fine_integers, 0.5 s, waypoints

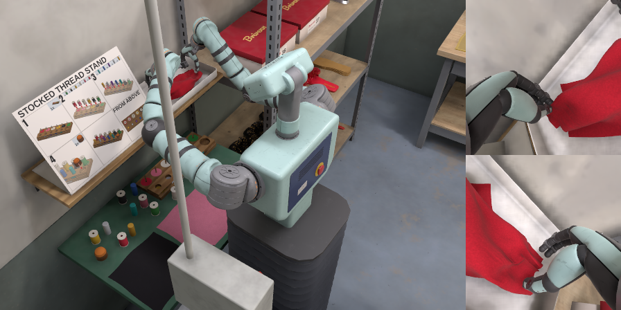R 598 -236 465, -11 0 -99, 99 2 -11, 48, tips 13 9 104, 18 69 105, 3 70 105. L 607 -46 473, 7 -1 -100, -100 5 -7, 0, tips 12 -40 102, 19 -46 105, 4 -44 104. Base. Camera -525 885 1544, 45 -55 -71, -79 -62 -2
59810,-23579,46510,-21461,-21838,1238,4770,1268,928,10442,1761,6944,10504,327,6972,10512,60722,-4616,47264,-21273,22466,-818,0,1219,-4045,10199,1924,-4585,10514,397,-4363,10424,0,0,0

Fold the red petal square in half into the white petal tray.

59188,-23776,44504,-21223,-21590,1708,4757,1264,942,10444,1763,6923,10503,326,6952,10508,60720,-4631,47264,-21273,22469,-815,11,1600,-5674,9331,1697,-3165,9875,369,-3929,10150,-6,-2,-1
